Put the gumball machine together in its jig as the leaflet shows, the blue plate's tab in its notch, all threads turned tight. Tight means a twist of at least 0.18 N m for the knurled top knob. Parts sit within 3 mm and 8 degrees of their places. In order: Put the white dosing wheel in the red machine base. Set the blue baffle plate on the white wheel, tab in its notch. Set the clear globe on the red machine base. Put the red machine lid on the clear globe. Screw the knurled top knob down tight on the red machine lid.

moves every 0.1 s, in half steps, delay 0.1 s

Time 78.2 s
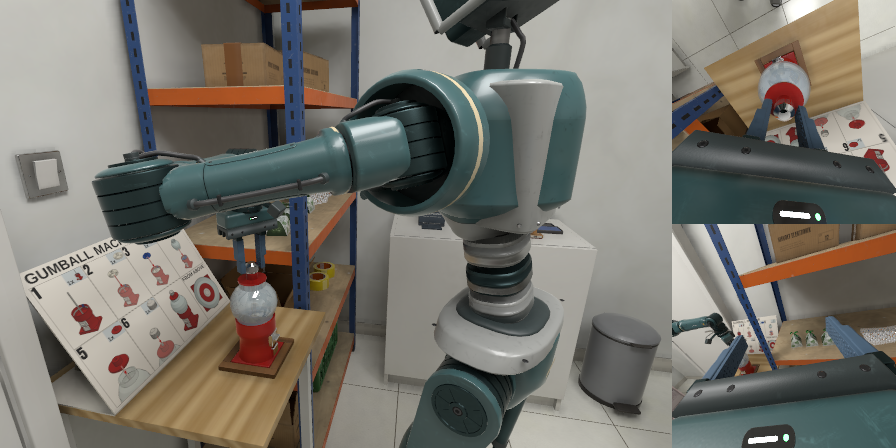C517 R557502518400507502502501600110e617571498 L456580424500600500433500426034e448524349

L500500500500390500500
L500500500500390500500
L500500500500392500500
L500500500502390500500
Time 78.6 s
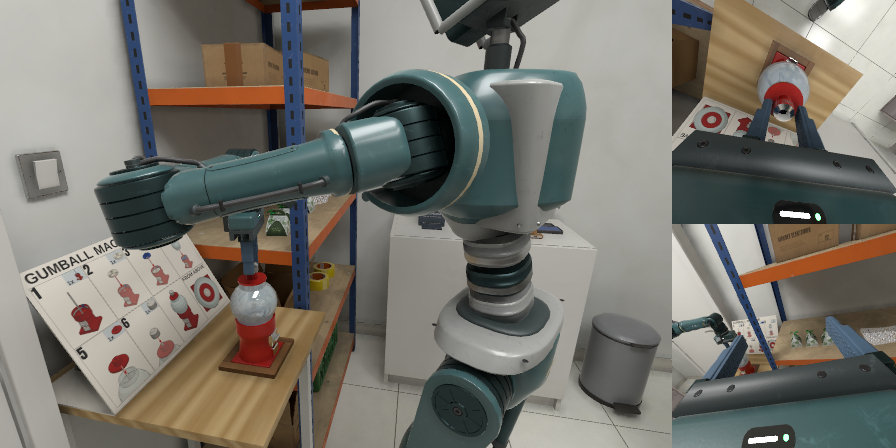C517 R557502518400507502502501600110e617571498 L456580424500600500512500401034e449526349

L500500500502390500500e502502498
L500500500500390500500
L500500500500390498500
L500500500500390498500
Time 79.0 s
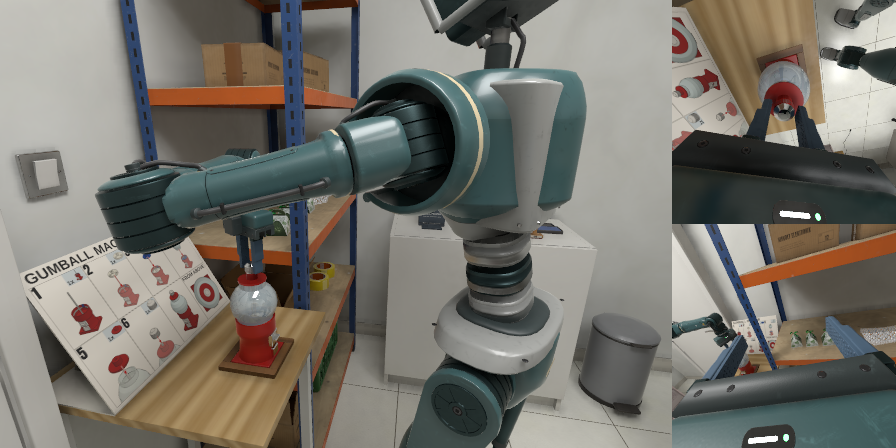C517 R557502518400507502502501600110e616571498 L456580424500600500582500443034e449527349

L500500500500390500500
L500500500500390500500
L500500500500390500500e500502500
L500500500500390500500
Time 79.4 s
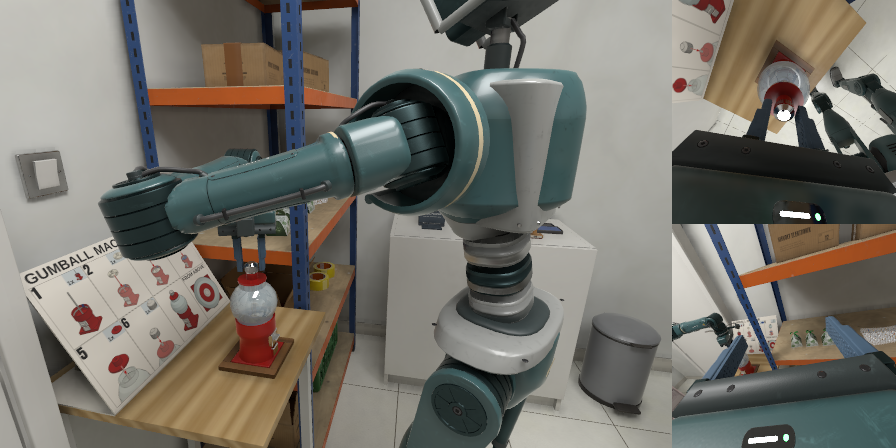C517 R557502518400507502502501600110e616571498 L456580424500600500597500523034e449529349

L500500500500390500500
L500500500500390500500
L500500500500388500500
L500500500500390500500
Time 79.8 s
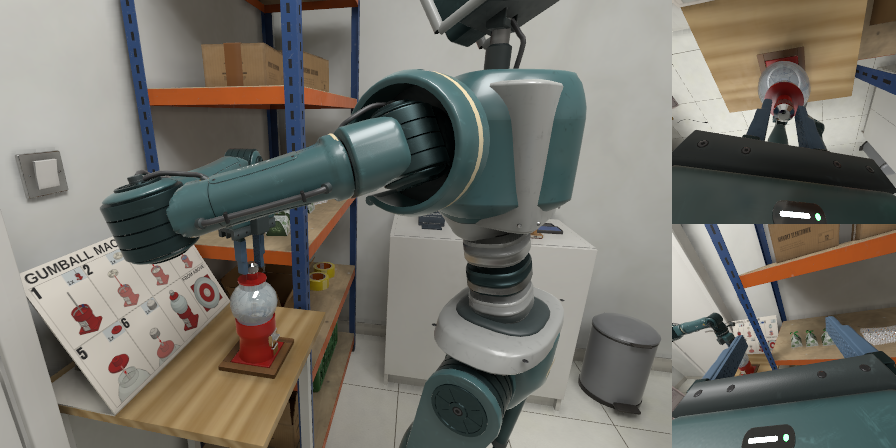C517 R557502518400507502502501600110e617571498 L456580424500600500547500588034e449530349

L500502500500390500500e500500498
L500500500502390500500
L500498500502390500500
L500500500500406498466
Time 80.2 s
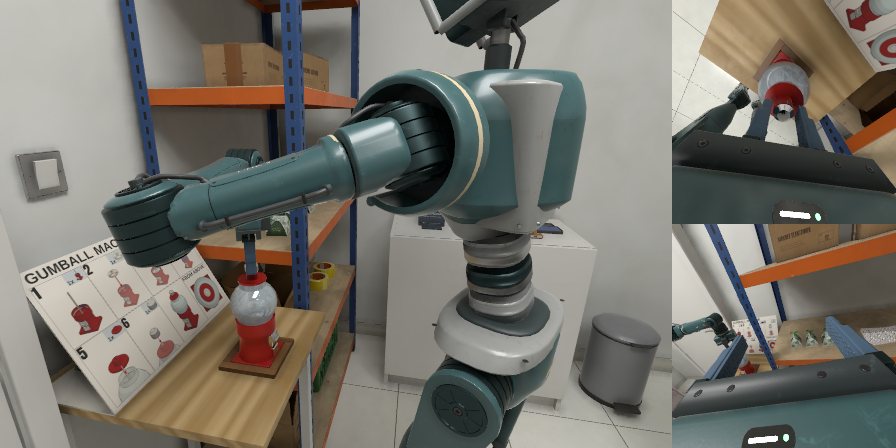C517 R557502518400507502502501600110e617571498 L456580424500600500465500594034e450531349

L500500500500484498500
L500500500500568500500
L500500500500604502500
L500500500500610502500
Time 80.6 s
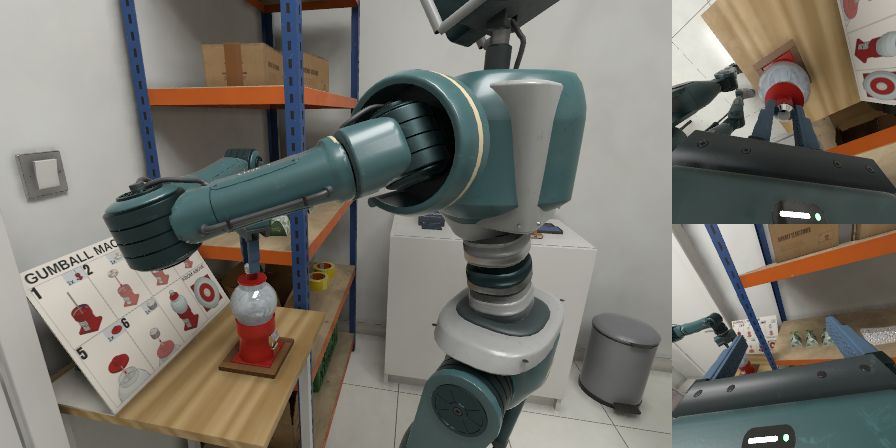C517 R557502518400507502502501600110e617571498 L456580424500600500452500588026e450532349

L500500500500610500500
L500500500500612500500
L500500500500610502500
L500500500500610502500
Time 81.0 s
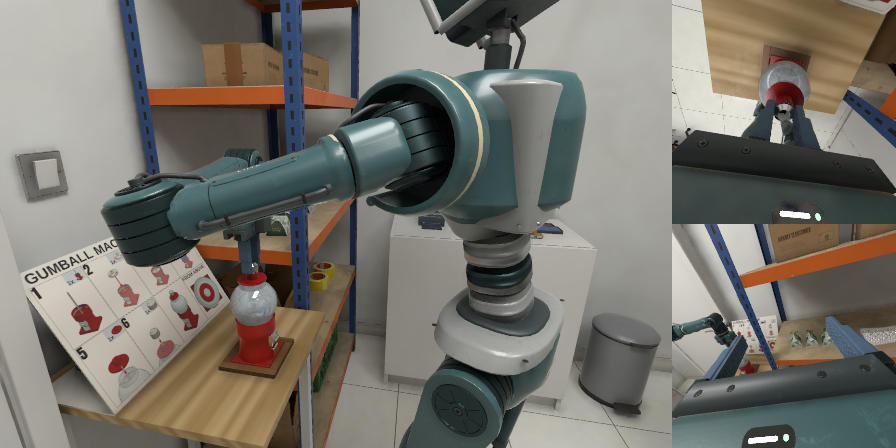C517 R557502518400507502502501600110e617571498 L456580424500600500534500594026e450531349

L500500500500612500500
L500500500500612500500e497484503
L500500500500610502500
L500500500500610502500
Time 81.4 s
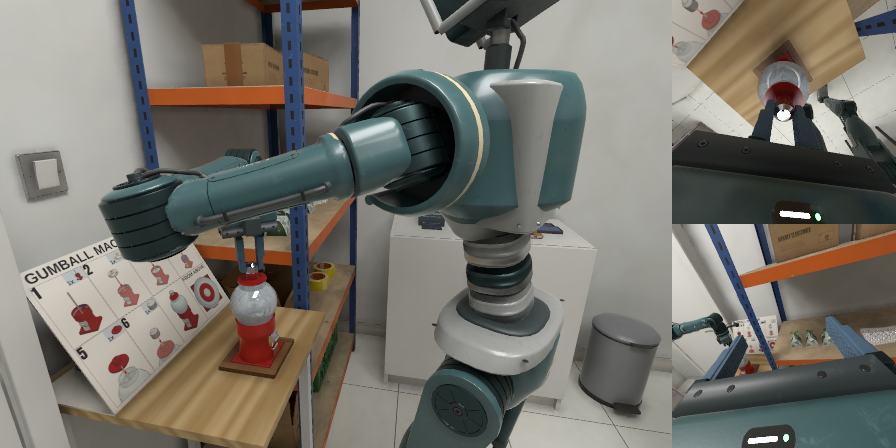C517 R557502518400507502502501600110e617571498 L456580424500600500593500537026e449528349

L500500500500612502500
L500500500498612502500
L500500500498608502500
L500500500500608502500
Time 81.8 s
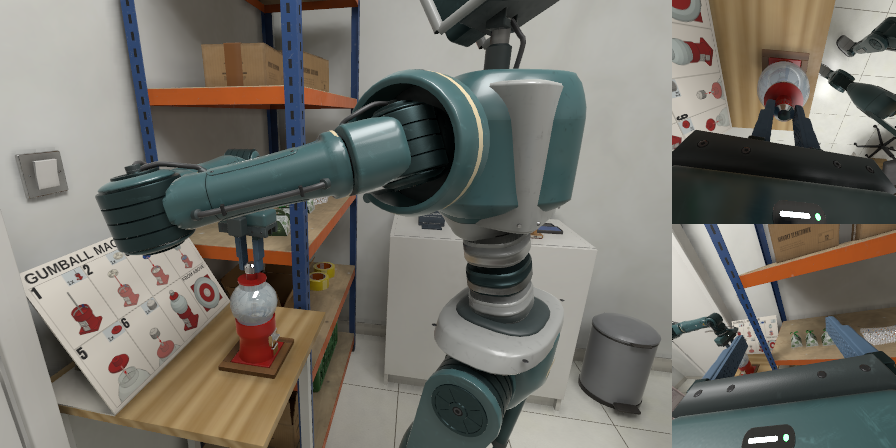C517 R557502518400507502502501600110e617571498 L456580424500600500589500455026e449527349

L500500500500610500500
L500500500500610500500
L500500500500610500500
L500500500500610500500
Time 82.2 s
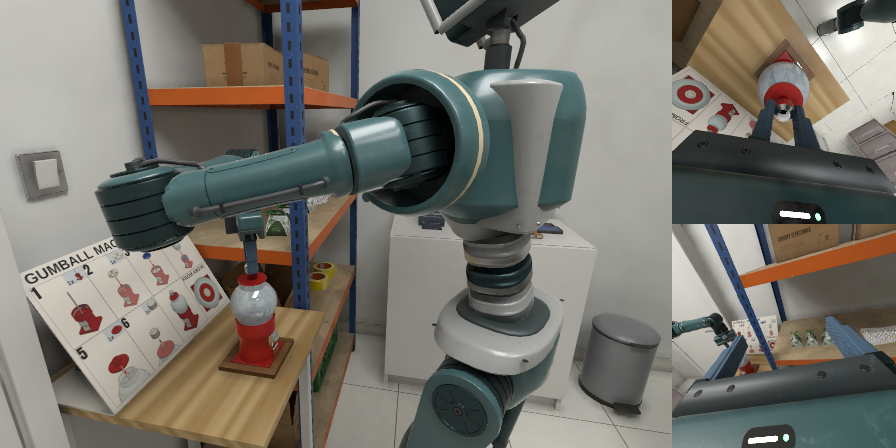C517 R557502518400507502502501600110e617571498 L456580424500600500526500403026e449526349

L500500500500612502500e498488498
L500500500500610502500
L500500500500610500500
L500500500500610500500
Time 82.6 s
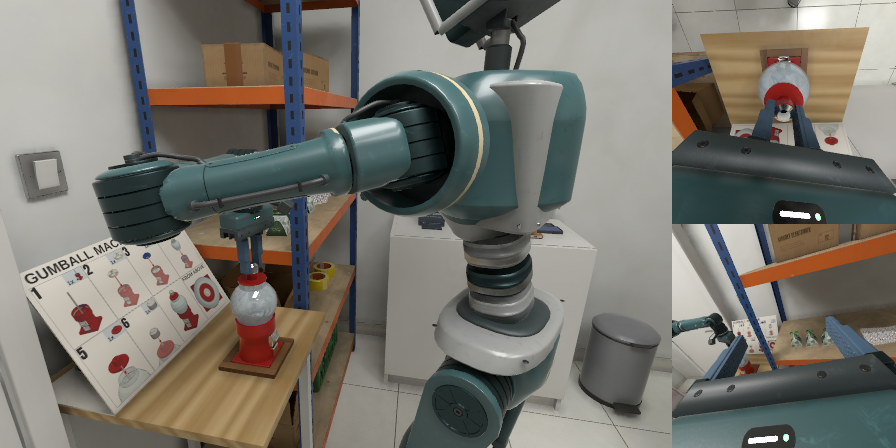C517 R557502518400507502502501600110e617571498 L456580424500600500445500417026e448524348

L500500500500612500500
L500498500500604500500
L500498500500562500500
L500498500500520500500
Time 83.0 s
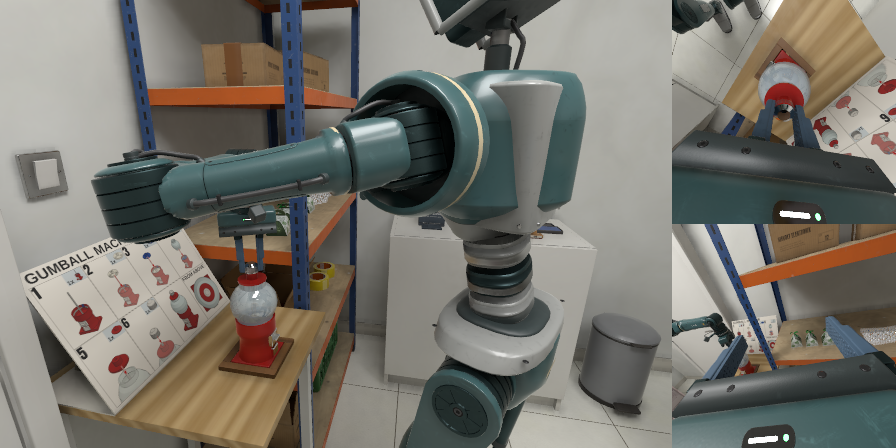C517 R557502518400507502502501600110e617571498 L456580424500600500401500484026e448524348

hold
hold
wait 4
L500496500500454500510
L500496500500406500508
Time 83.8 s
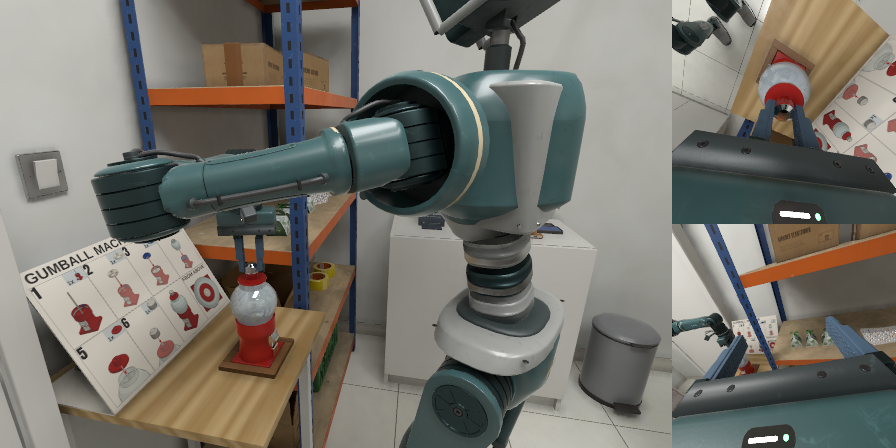C517 R557502518400507502502501600110e617571498 L456580424500600500400500493026e448524348

L500500500500392500500e500500502
L500502500500390500500
L500502500500390498500
L502502500500390498500
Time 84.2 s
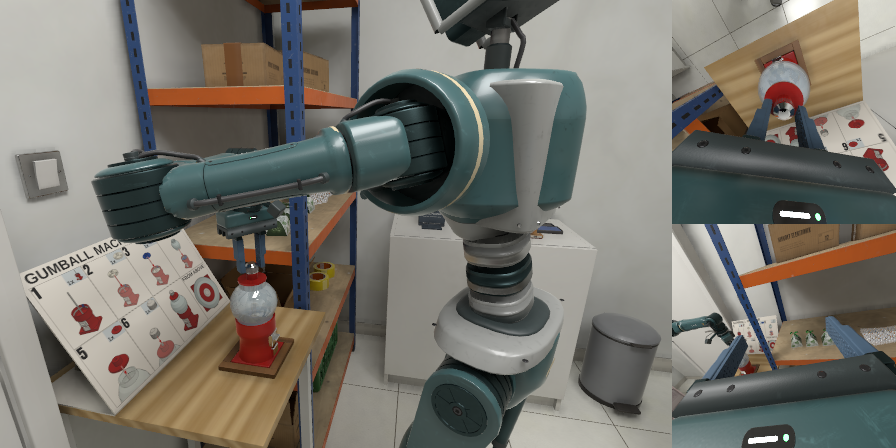C517 R557502518400507502502501600110e616571498 L456580424499600500433500426034e448524349

L500500500500390500500
L500500500500390500500
L500500500500390500500
L500500500500390500500e500500498
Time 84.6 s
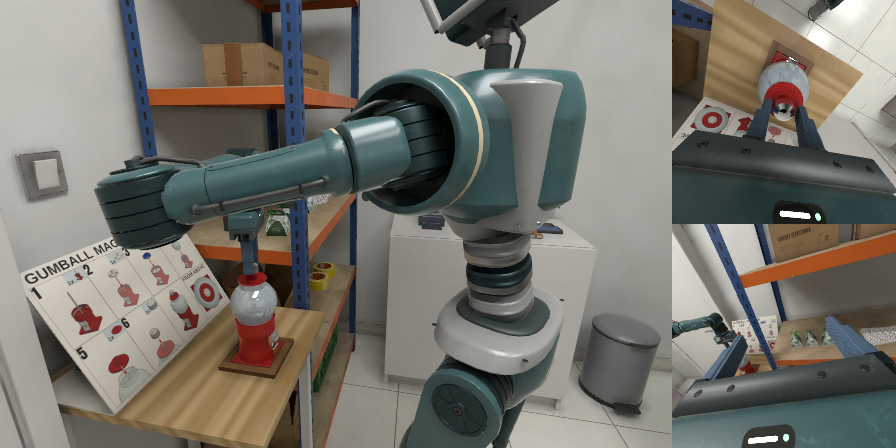C517 R557502518400507502502501600110e616571498 L456580424500600500511500401034e449526349

L500500500502388500500
L500498500502390500500
L500500500500392498500
L500500500500390498500
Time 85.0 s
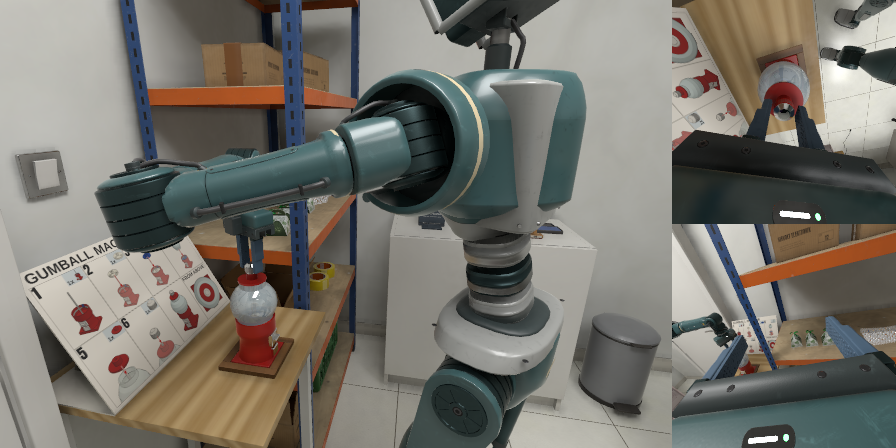C517 R557502518400507502502501600110e617571498 L456580424500600500582500442034e449527348

L500500500500390500500
L500500500500390500500
L500500500500390500500
L500500500500390500500e500500500
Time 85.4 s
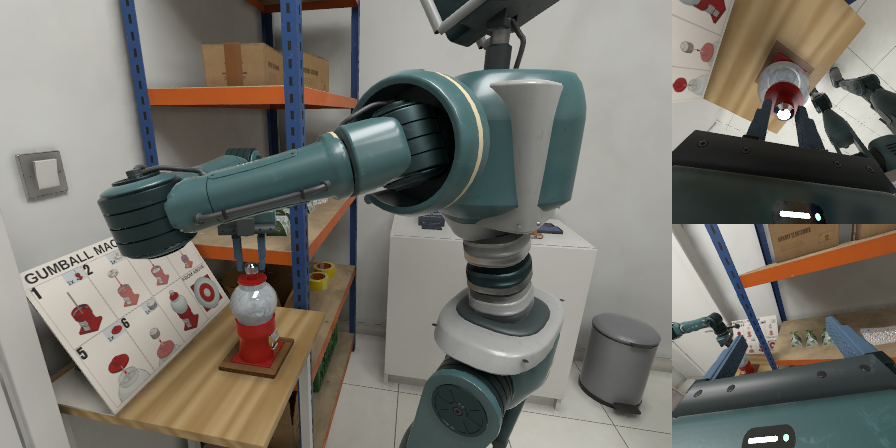C517 R557502518400507502502501600110e617571498 L456580424500600500597500523034e449529349

L500500500500388500500
L500500500500390500500
L500500500500390500500
L500500500500390498500
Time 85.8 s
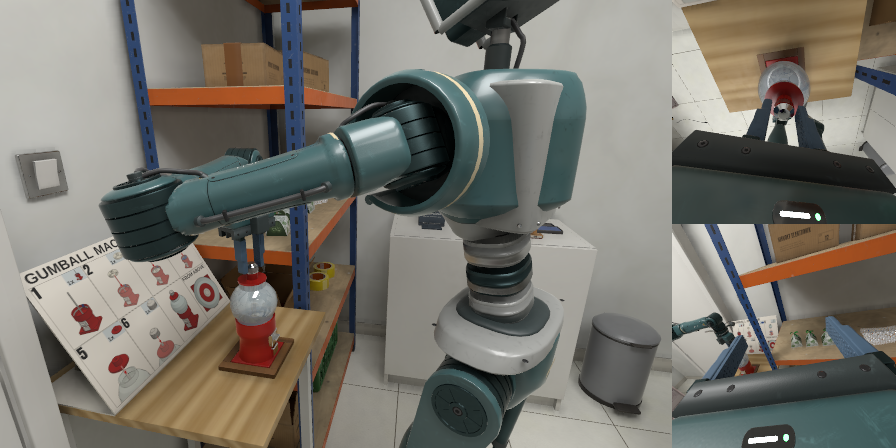C517 R557502518400507502502501600110e617571498 L456580424500600500547500588034e449529349

L500500500502390500500
L500500500500390500500
L500500500500390500500
L500500500500406500466
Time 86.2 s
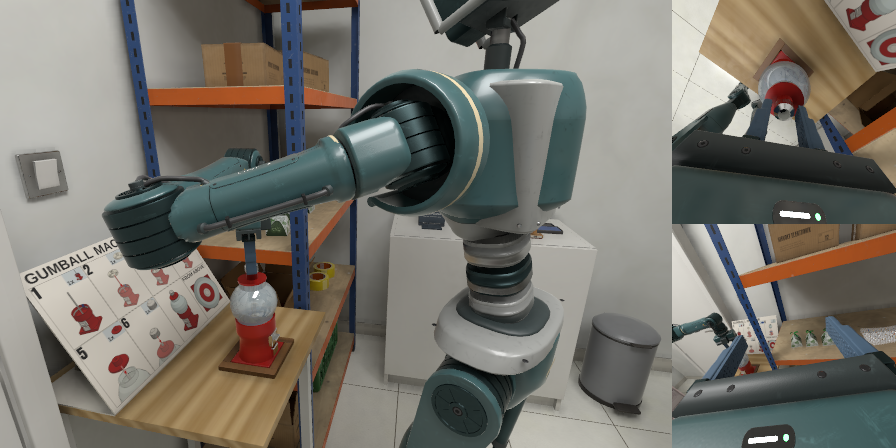C517 R557502518400507502502501600110e617571498 L456580424500600500465500594034e450532349

L500500500500484500500
L500500500500566500500e497490497
L500500500500602500500
L500500500500610500500
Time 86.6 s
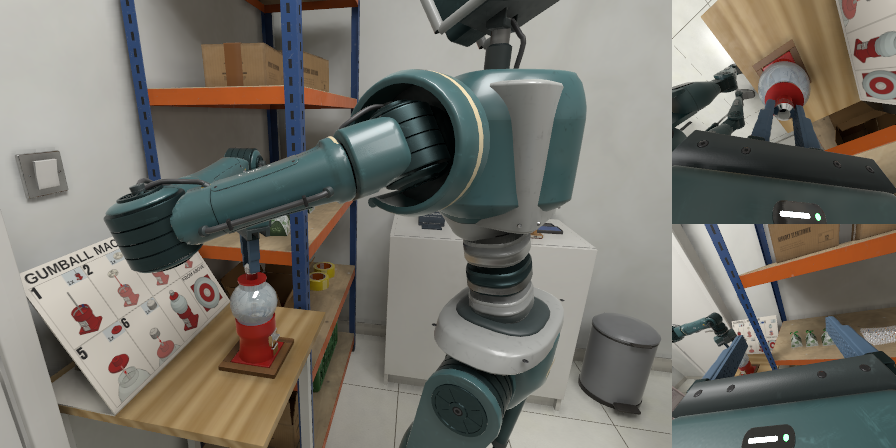C517 R557502518400507502502501600110e617571498 L456580424500600500453500588026e450532349

L500500500500610500500
L500500500500610500500
L500500500500610500500
L500500500500610502500
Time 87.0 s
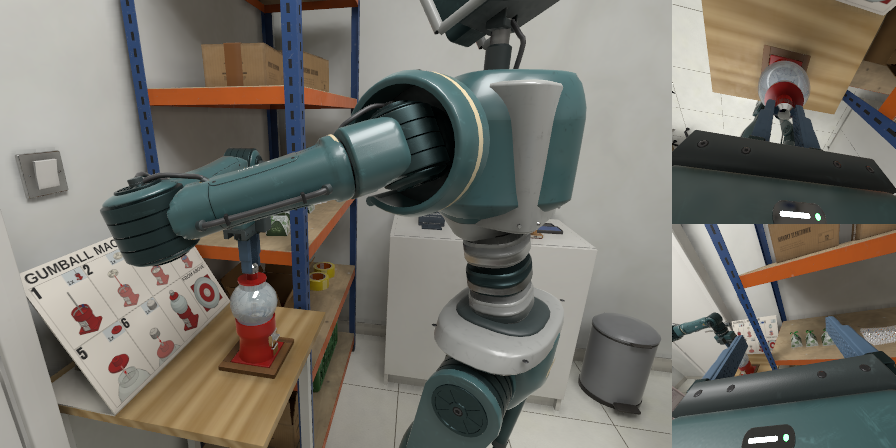C517 R557502518400507502502501600110e617571498 L456580424500600500534500594026e450530349

L500500500500612502500e498488498
L500500500500612502500
L500500500498610502500
L500500500498610502500
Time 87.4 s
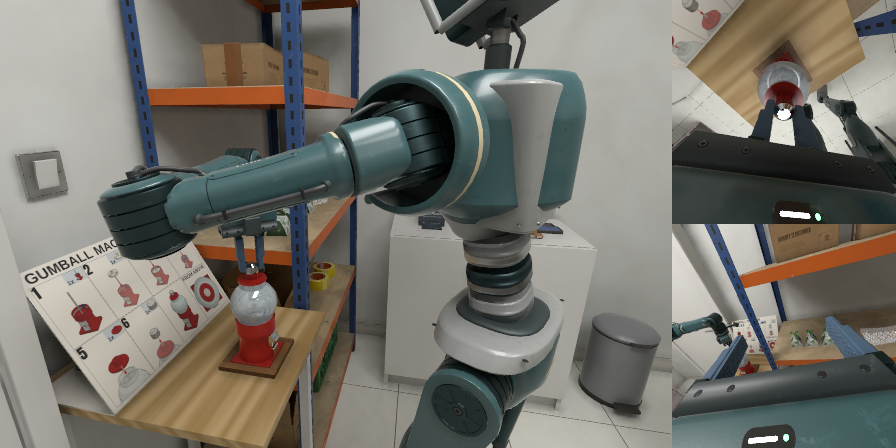C517 R557502518400507502502501600110e617571498 L456580424500600500593500537026e449528348

L500500500500612500500
L500500500500612500500
L500500500500610502500
L500500500500610502500
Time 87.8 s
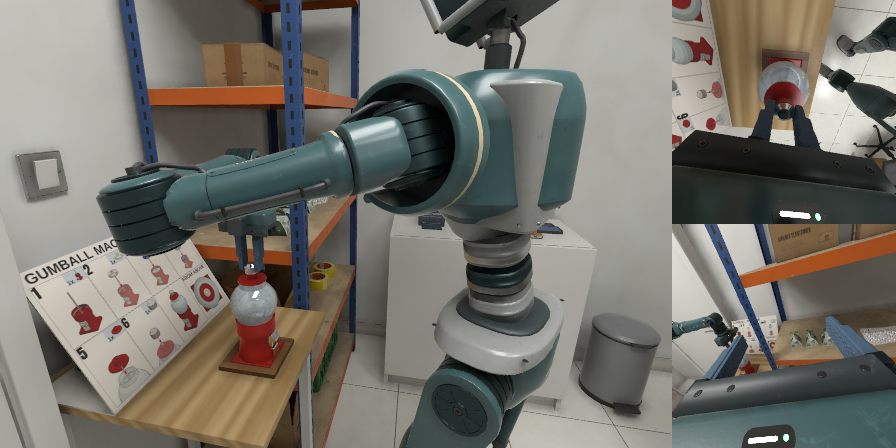C517 R557502518400507502502501600110e617571498 L456580424500600500589500455026e449527349

L500500500500610502500e498488500
L500500500500610500500
L500500500500610500500
L500500500500610500500
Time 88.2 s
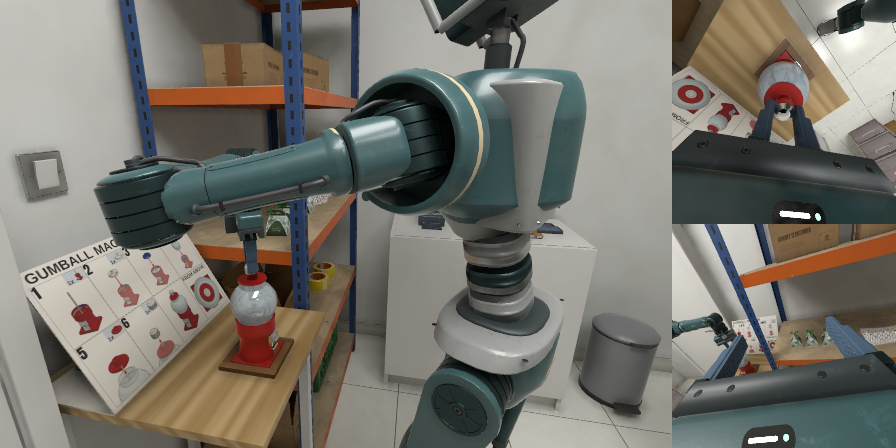C517 R557502518400507502502501600110e616571498 L456580424500600500525500403026e449526349

L500500500500610502500
L500500500500610502500
L500500500500610500500
L500500500500610500500
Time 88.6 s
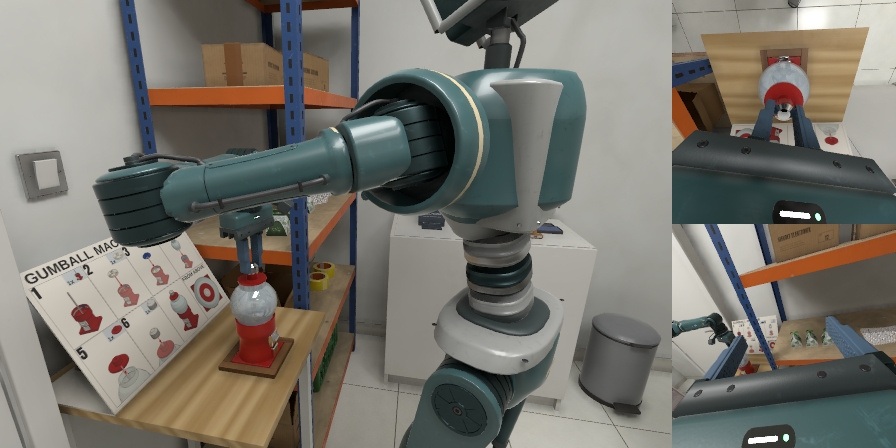C517 R557502518400507502502501600110e616571498 L456580424500600500445500417026e448525348

L500500500500610500500e498488498
L500500500500602502500
L500500500500564502500
L500500500500522500500
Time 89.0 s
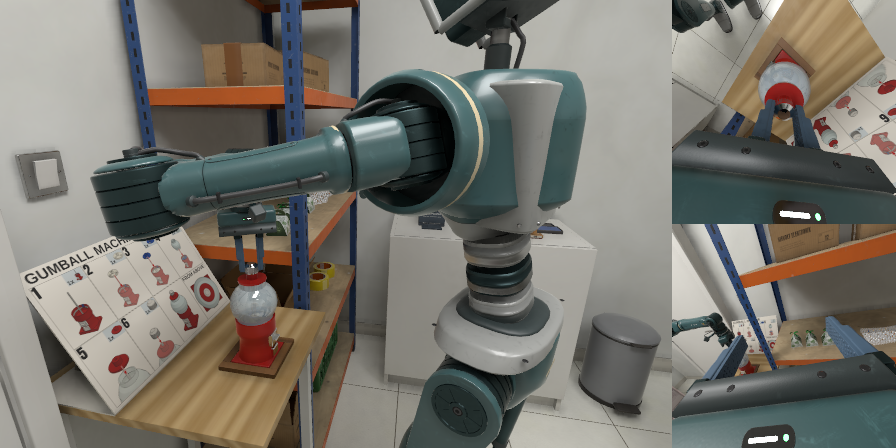C517 R557502518400507502502501600110e617571498 L456580424500600500401500484026e448523348

hold
hold
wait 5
L500500500500454500510
L500500500500406500508
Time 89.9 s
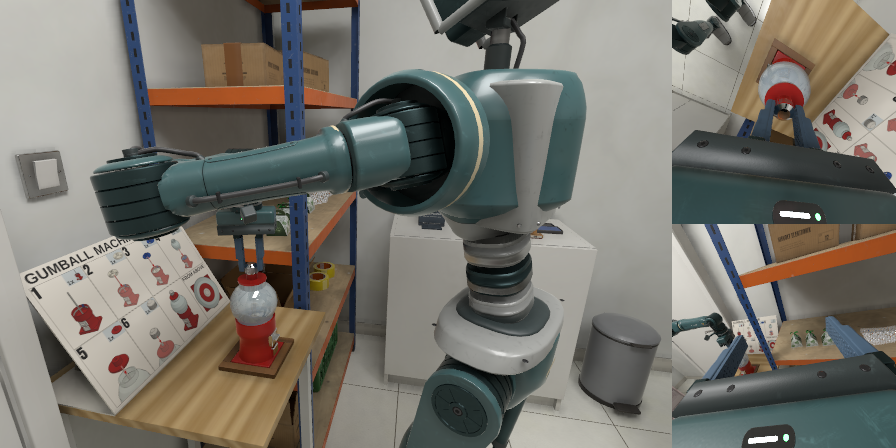C517 R557502518400507502502501600110e617571498 L456580424500600500400500493026e448523348

L500500500500390500500
L500500500500390498500
L500502500500390498500
L500500500500390500500
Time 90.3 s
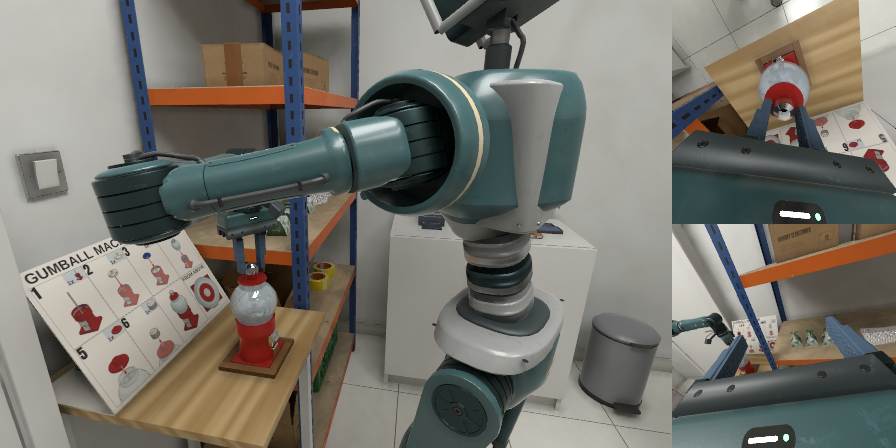C517 R557502518400507502502501600110e617571498 L456580424500600500433500426034e448525348

L500500500500390500500
L500500500500390498500e500502500
L500500500500390498500
L500500500500390500500
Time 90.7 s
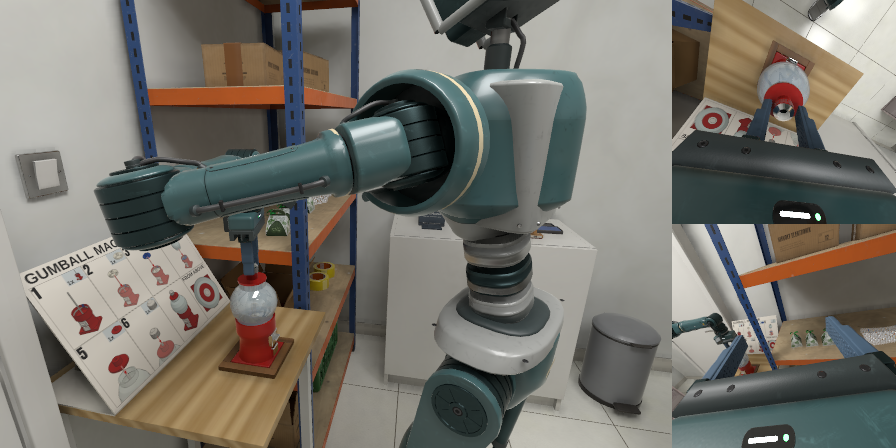C517 R557502518400507502502501600110e617571498 L456580424500600500511500401034e449526349

L500500500500388500500
L500500500500388500500
L500500500500390500500
L500500500500390500500e500500500
